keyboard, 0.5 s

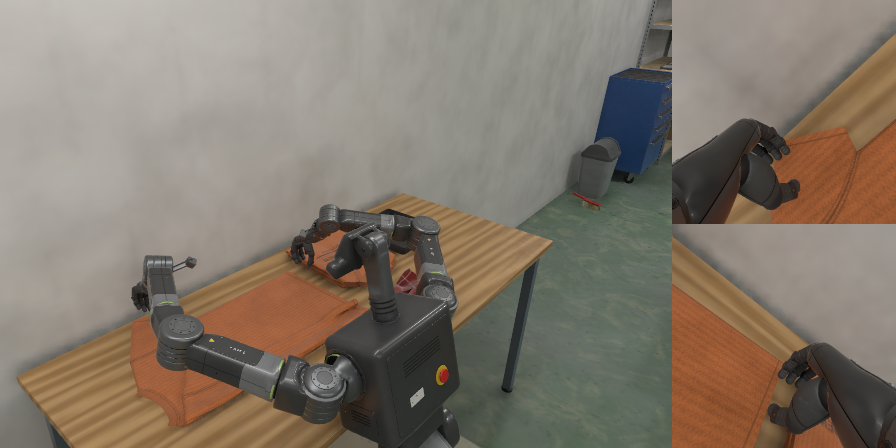R -97 900 1569, 0 100 0, -74 0 67, 37, tips 15 21 124, 21 73 125, 4 73 125, -12 73 121, -28 75 109. L -515 912 1299, 0 100 0, 64 0 -77, 36, tips 15 -21 124, 21 -72 125, 4 -73 125, -12 -73 122, -27 -75 109. Base. Camera 992, 1 43 90, 100 -2 0

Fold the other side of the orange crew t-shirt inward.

R> a33 f29 w29 L> a39 f23 w17 q5
